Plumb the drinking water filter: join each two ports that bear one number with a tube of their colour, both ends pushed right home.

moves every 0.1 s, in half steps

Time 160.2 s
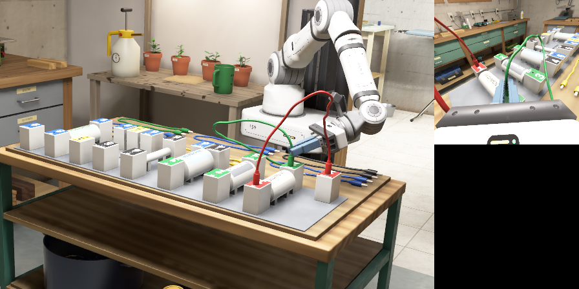C516 R551607629411536471470500595007e586529717

R500506500502500499521
hold
hold
R498500501
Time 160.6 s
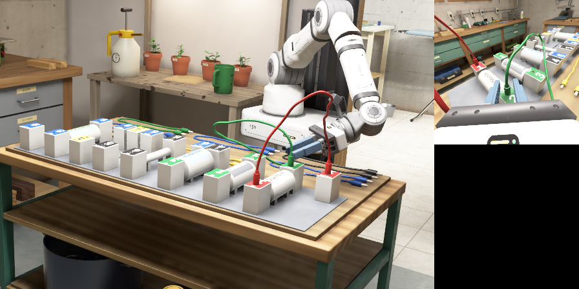C516 R551608629411536472470500595028e586529717

hold
hold
R504500501
R509498502
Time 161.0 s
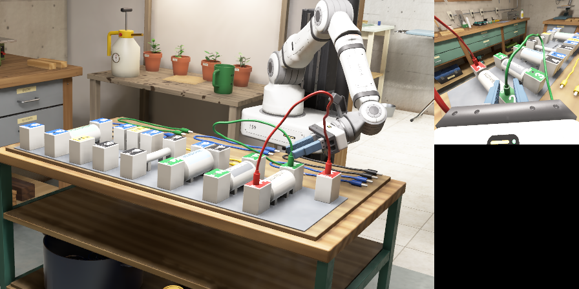C516 R551608629411536472470500595028e586529717

R522492507499500498500
R538484513501502496500
R544482519506502490500
R539488523512502482500
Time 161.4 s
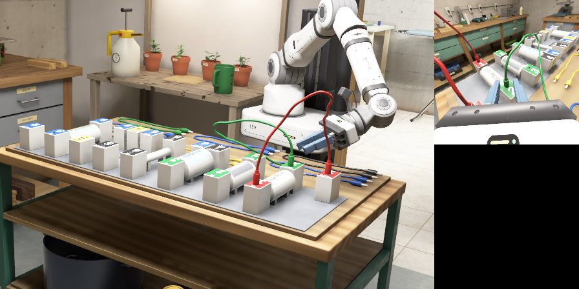C516 R559605632413542473470499595028e589526719

R526496528517502477500
R514502531520502472500
R509504533519502470500
R505506536519502468500
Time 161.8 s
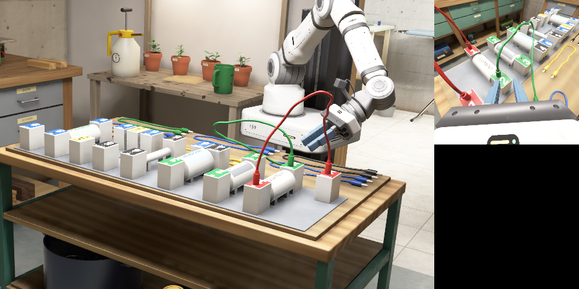C516 R562605639423561482471491595028e587519724

R501508537519502468500
R499508535519502468500
R498510533516502467500
R499512535514502465500
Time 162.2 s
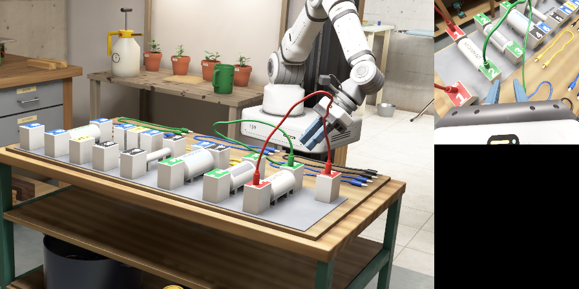C516 R562607647440579492469486594028e582512728

R497512536512502466500
R497512536512502466500
R498514533509502464500
R498516533507504465500
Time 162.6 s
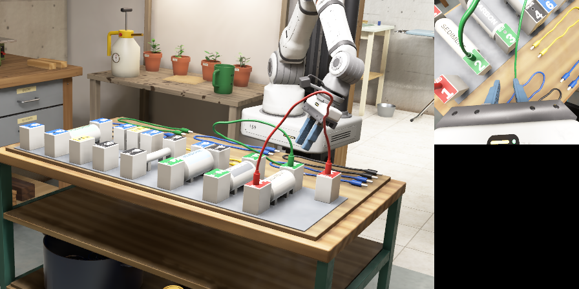C516 R561610654462592499467487594028e575507733

R496516532505504465500
R496520532505504464500
R497524528503504464500
R498528525501506465500
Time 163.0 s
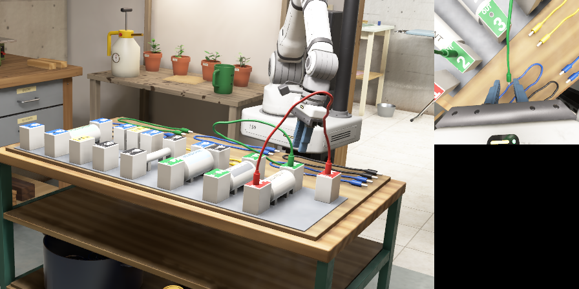C516 R560615660487599503468493594028e568504735

R501532518498506469500
R501534510498506476500
R501528504498504484500
R501520502
